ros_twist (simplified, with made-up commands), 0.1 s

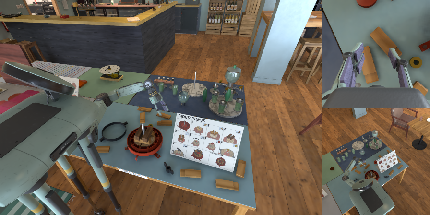R 710 -309 95, -17 -51 -85, -90 43 -8, 56. Base. Camera -268 -670 952, 73 28 -62, 33 -94 -4

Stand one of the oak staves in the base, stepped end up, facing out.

twist: {linear: {x: 0.122, y: 0.060, z: -0.048}, angular: {x: -0.08, y: 0.23, z: 0.62}}
gripper: {position: 0.056}
cmd_vel: {linear: {x: 0.000, y: 0.000}, angular: {z: 0.00}}
